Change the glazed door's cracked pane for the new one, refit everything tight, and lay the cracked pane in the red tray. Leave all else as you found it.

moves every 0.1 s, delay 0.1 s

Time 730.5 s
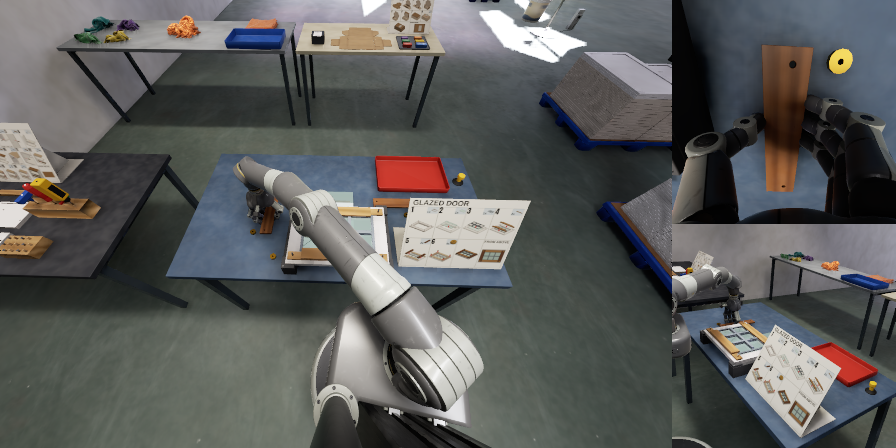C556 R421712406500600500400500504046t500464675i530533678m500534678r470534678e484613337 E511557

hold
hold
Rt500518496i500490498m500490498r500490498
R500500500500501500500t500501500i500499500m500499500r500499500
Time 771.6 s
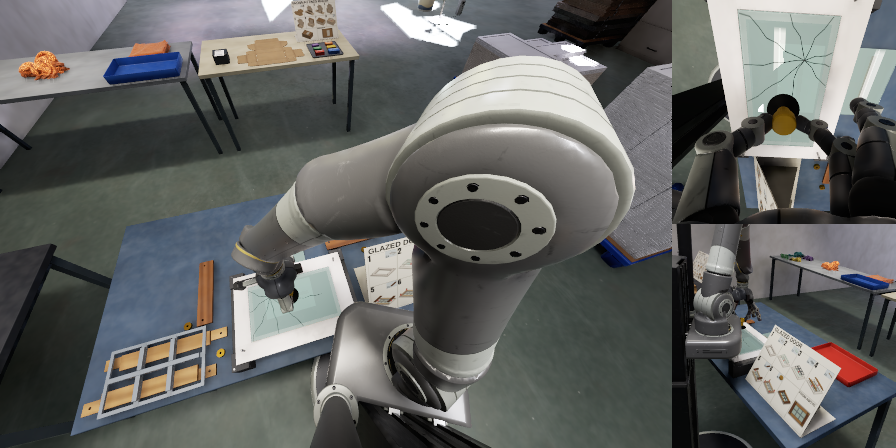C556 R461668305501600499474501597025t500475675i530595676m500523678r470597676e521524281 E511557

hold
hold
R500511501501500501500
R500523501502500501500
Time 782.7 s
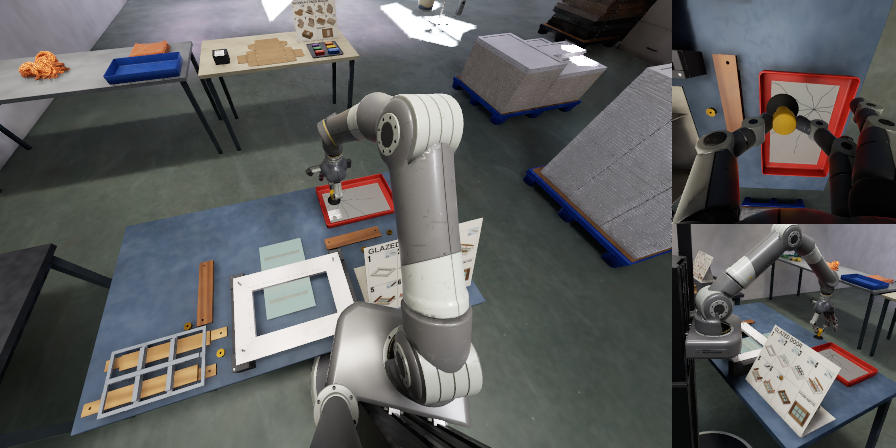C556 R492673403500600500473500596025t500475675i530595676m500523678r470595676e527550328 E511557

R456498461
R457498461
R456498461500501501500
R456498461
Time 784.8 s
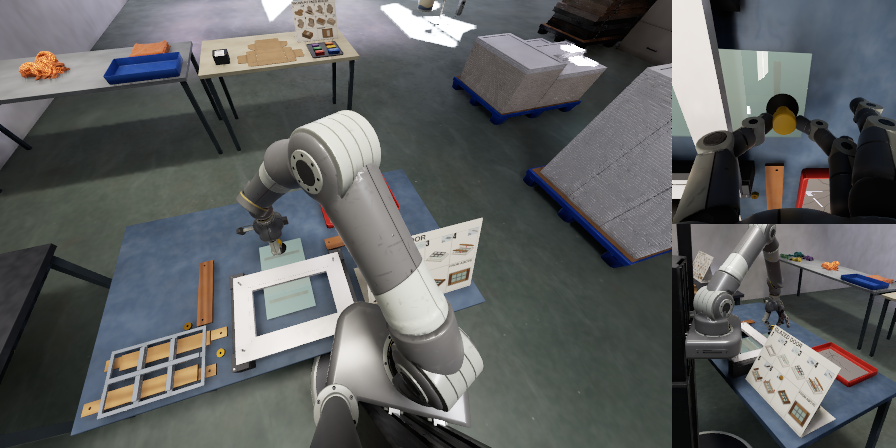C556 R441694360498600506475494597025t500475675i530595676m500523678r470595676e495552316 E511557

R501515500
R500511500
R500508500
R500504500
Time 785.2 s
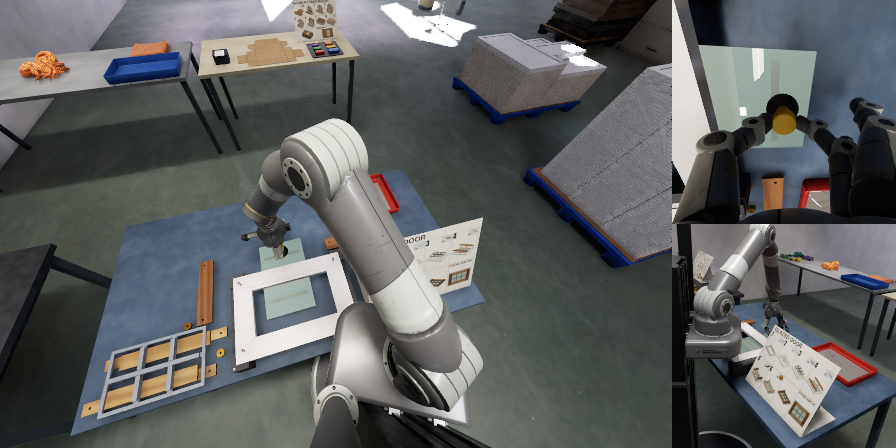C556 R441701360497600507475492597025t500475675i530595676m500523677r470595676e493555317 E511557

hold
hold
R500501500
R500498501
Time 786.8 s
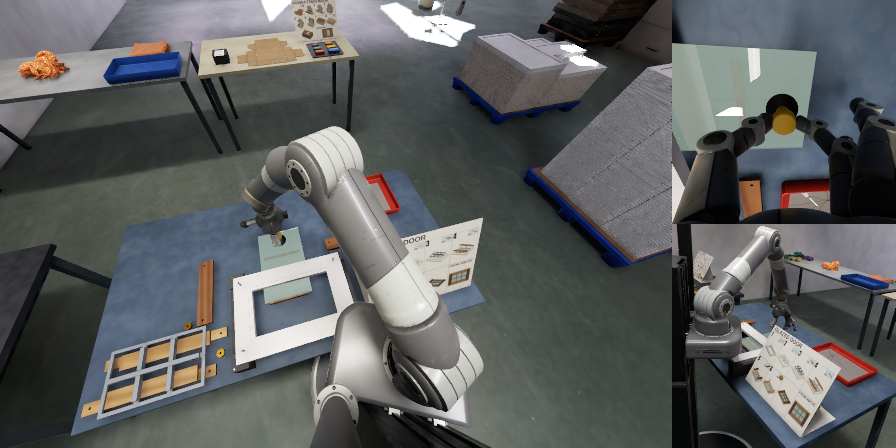C556 R438700373496599511475488596025t500475675i530595676m500523678r470595676e492560321 E511557

R503503491516500504500
R503504490516500504500
R503504490513500504500e473494462
R503505491512500503500t500525490m500447468e471500462
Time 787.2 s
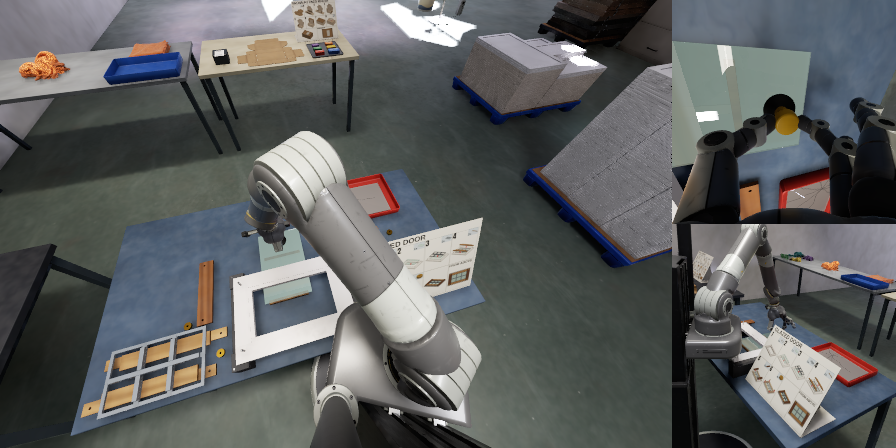C556 R438701371490594532476467591025t500479673i530595676m500527680r470595676e484555307 E511557

R503505493511501503500e464506454
R503505493511501502500t500522492m500445466
R503505492511500502500
R502503493511500502500t500518493
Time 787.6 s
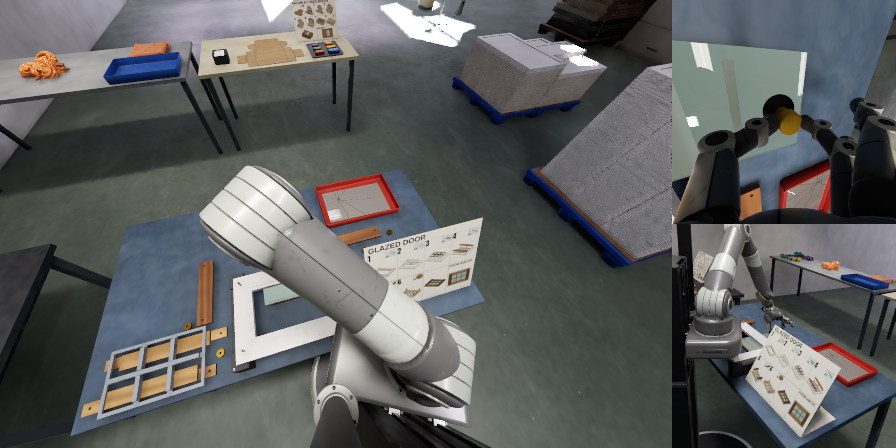C556 R439701369487589544478454586025t500482671i530595676m500531681r470595676e471557290 E511557

R501499497509501502500
R501496499
R501495499501500499500
R501493500497500498500
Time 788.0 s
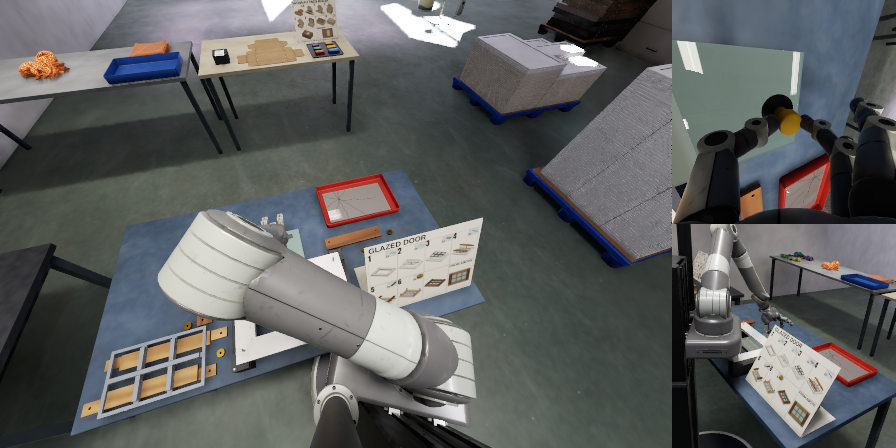C556 R439700368486587548479450584025t500481672i530595676m500530681r470595676e467558283 E511557

R501492500494500498500t500519494m500443464
R500489500493500498500
R500488500492500498500t500521492m500444463
R501487496490500497500e533489533
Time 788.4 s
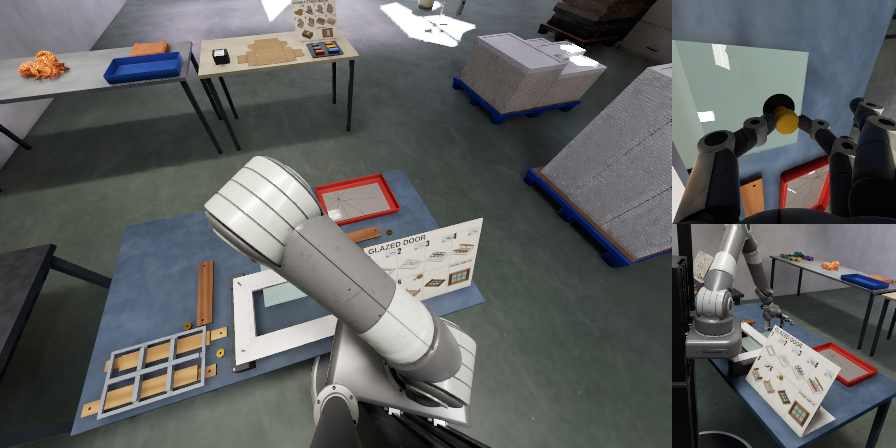C556 R439696367490592537477462589025t500477674i530595676m500526679r470595676e481550298 E511557

R504486490486500496500t500525490e532491529
R505485483484500496500t500527489m500448467
R506486477483500496500t500530487m500451469
R506487477484500496500t500532485m500453471
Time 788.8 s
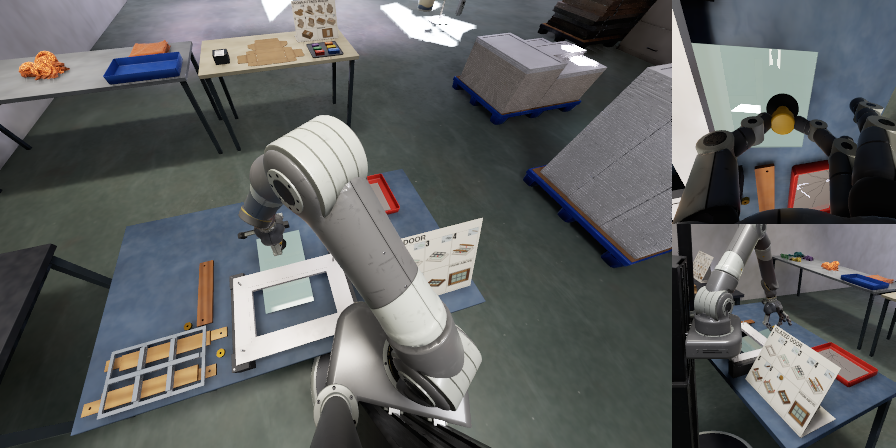C556 R442691359496599515475485596025t500472677i530595676m500520675r470595676e494547308 E511557

R505490483487500496500m500455474
R503493489491500497500m500458476
R501496495495500499500
hold
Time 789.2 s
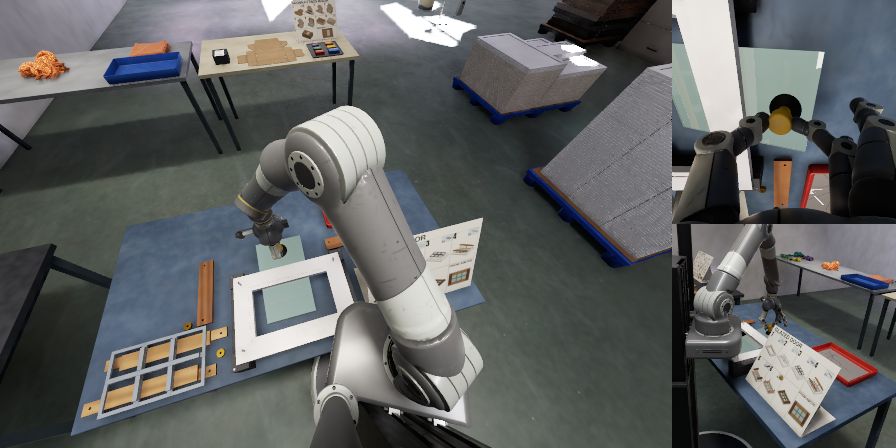C556 R443688354500600502475498597025t500470677i530595676m500518673r470595676e498547311 E511557

R501497500t500536484m500459478
hold
R500500500
R499505504
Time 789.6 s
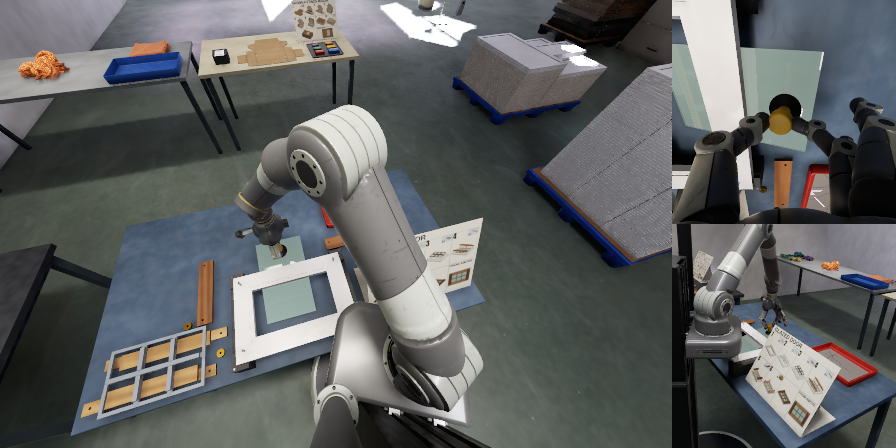C556 R443688354499600502475498597025t500470677i530595676m500518674r470595676e498547311 E511557

R498509508t500537482m500459478
R498511510
R498512510
R497511511
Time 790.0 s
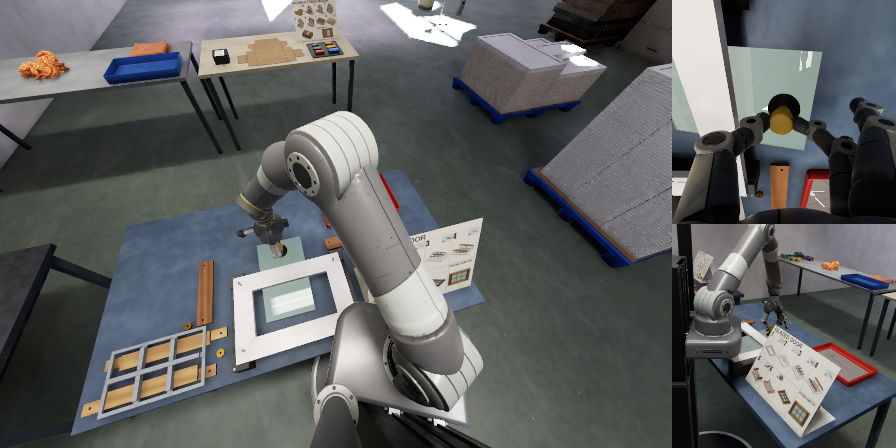C556 R442693358500600501475499597025t500472676i530595676m500520675r470595676e496552315 E511557

R498512510
R498512511
R497510512
R496507515t500534485m500455475
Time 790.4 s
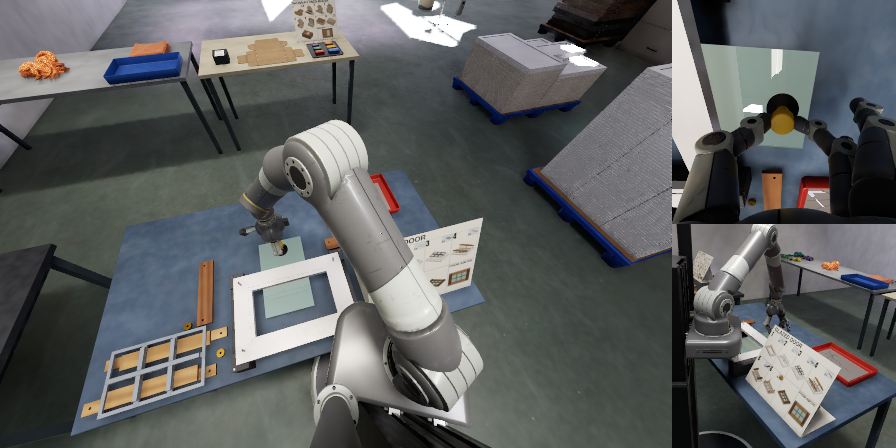C556 R441699363500600501475499597025t500473676i530595676m500521676r470595676e494558320 E511557

R494504519
R494501523
R493499526
R493499526
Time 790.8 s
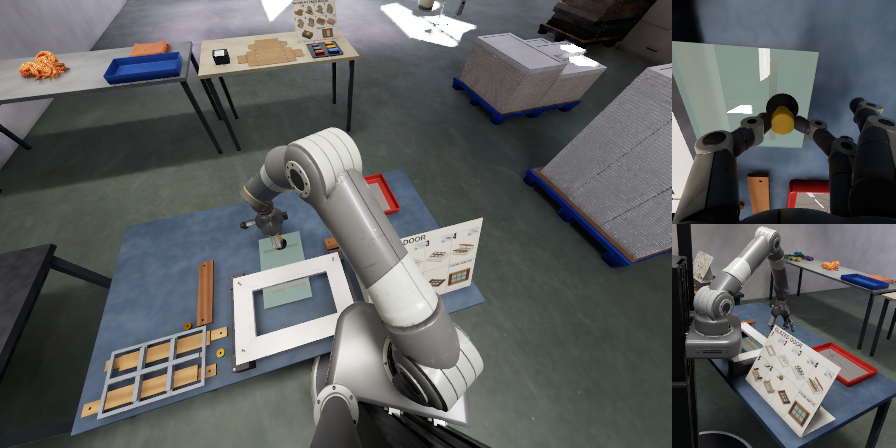C556 R438700373500600501475499597025t500473676i530595676m500521676r470595676e493564324 E511557

R493499526
R493499526
R493499526
R493499526
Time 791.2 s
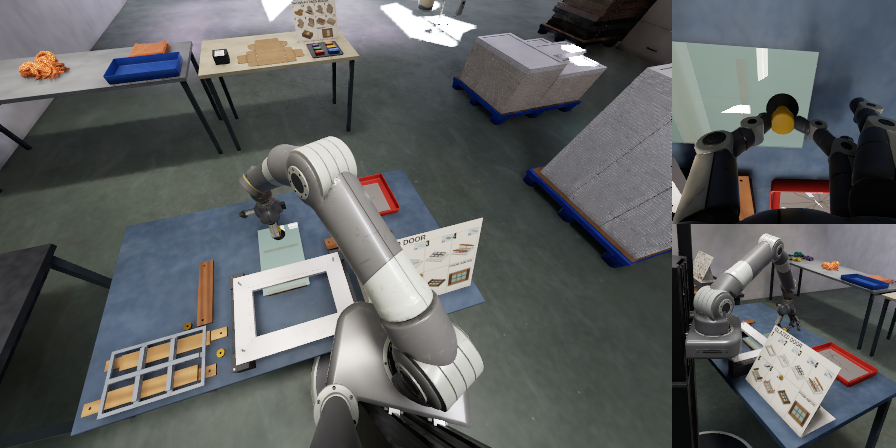C556 R435700385500600501475499597025t500473676i530595676m500521676r470595676e492571329 E511557

R493499526
R493499526
R493500525
R494501523
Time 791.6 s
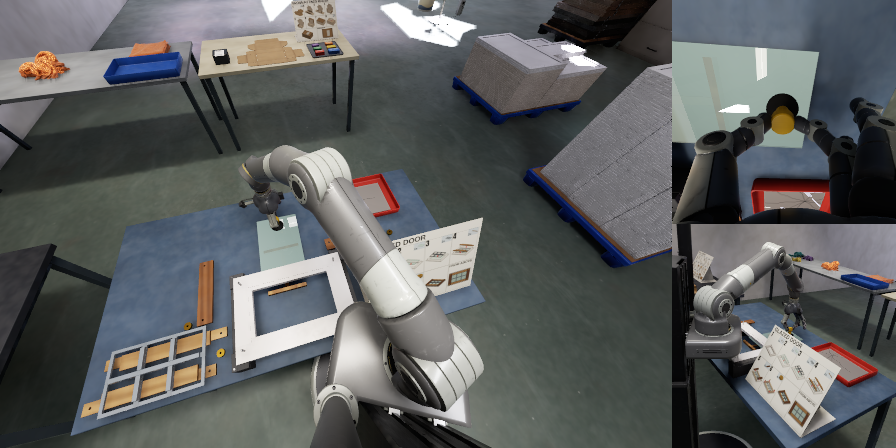C556 R432700396500600501475499597025t500473676i530595676m500521676r470595676e490581333 E511557

R495502521
R495503520
R495503518
R496503514
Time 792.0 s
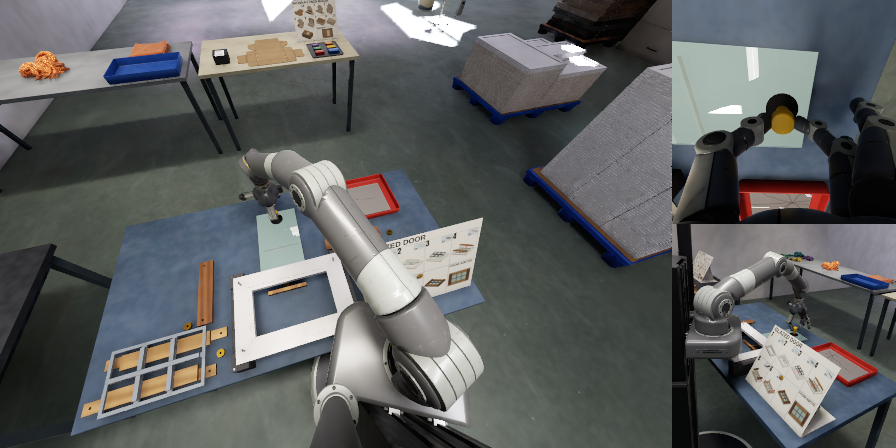C556 R430701405500600500475500597025t500473676i530595676m500521676r470595676e488592336 E511557

R497503510
R499504506
R500504503
R500501502
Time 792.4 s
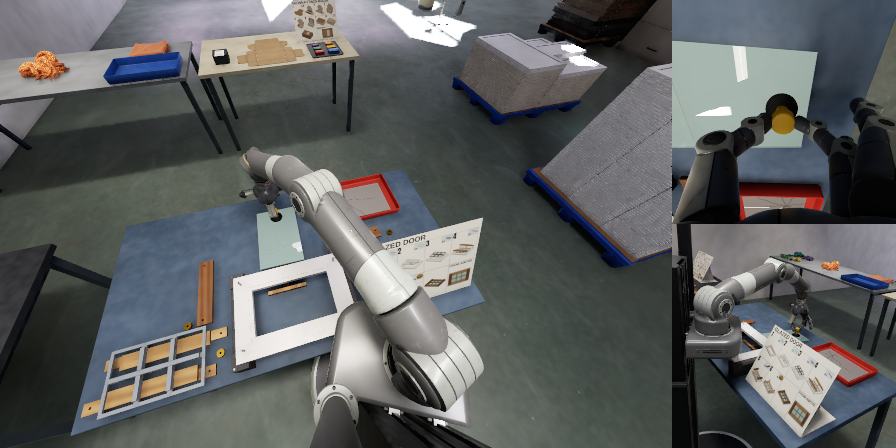C556 R429703408500600500475499597025t500474675i530595676m500522677r470595676e487597337 E511557

R500501501
hold
hold
R501501498506500502500
R502501494512500503500
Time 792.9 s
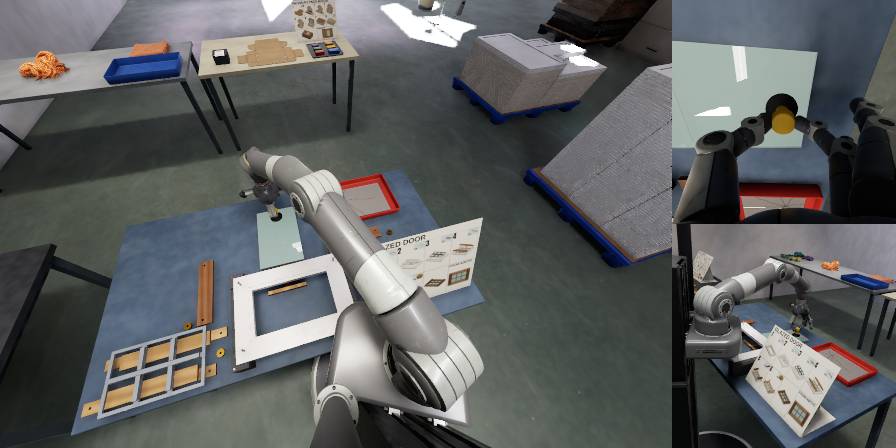C556 R429703408499600504475496597025t500474675i530595676m500522677r470595676e488593336 E511557

R503501492515500504500
R502502491515500504500
R503503489515500504500t500528487m500450470
R503504489516500504500
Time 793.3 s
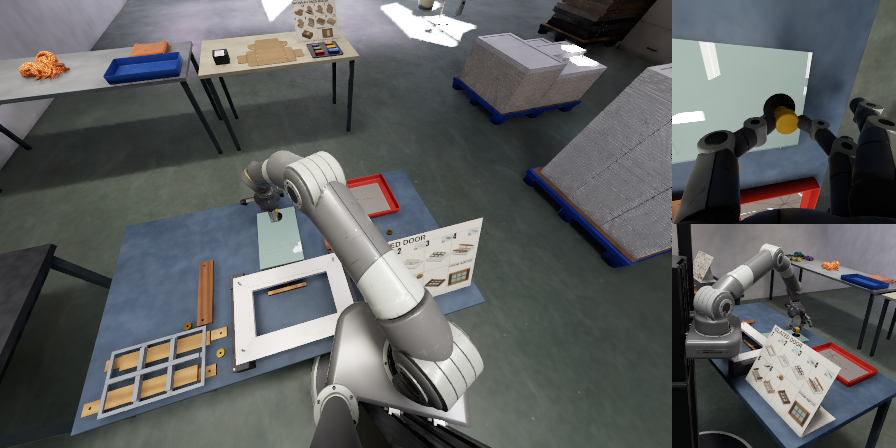C556 R430703405493596526476473593025t500480673i530595676m500528680r470595676e487577329 E511557

R503504489516500504500t500524489m500446468
R502503489515500504500t500522491
R502499491511500503500
R501494495506500502500t500519494m500443466
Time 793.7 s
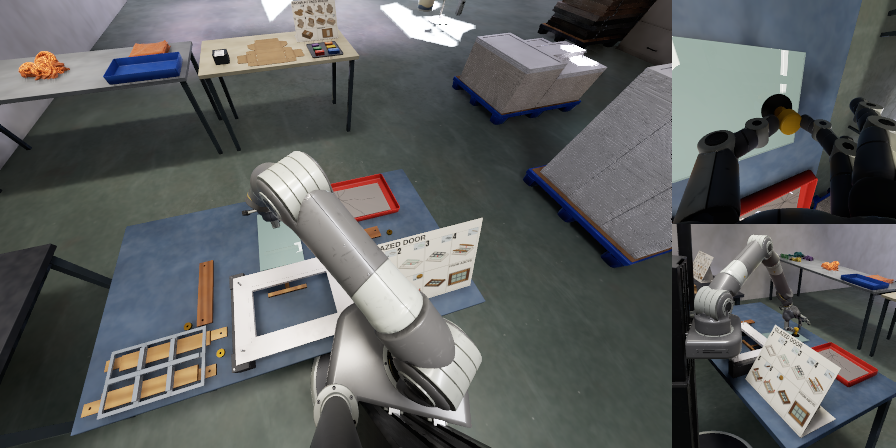C556 R431703402488589543477455586025t500482671i530595676m500531681r470595676e479570317 E511557

R500489499
R500486500502500500500
R499485501497500498500
R499485503491500497500t500522491m500444464
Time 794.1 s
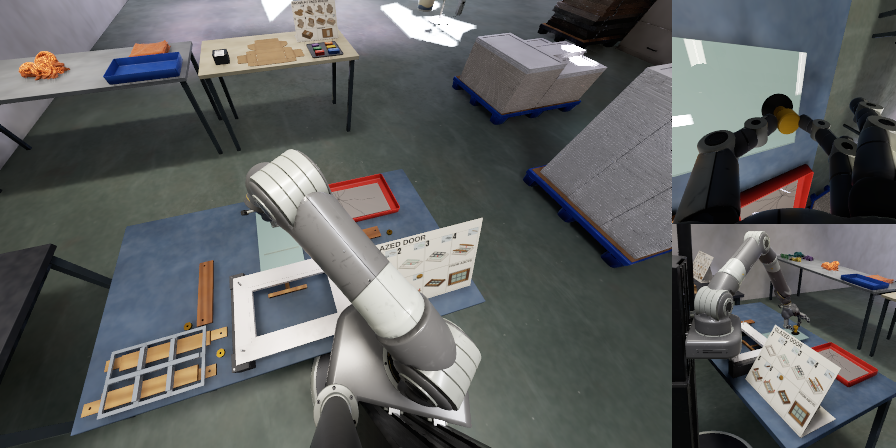C556 R431698402489590542477457587025t500479673i530595676m500527680r470595676e482566317 E511557

R499486506486500496500
R499487506483500495500t500526488m500447466
R498488505482500495500t500529487m500450469
R498489504482500496500t500532486m500453472
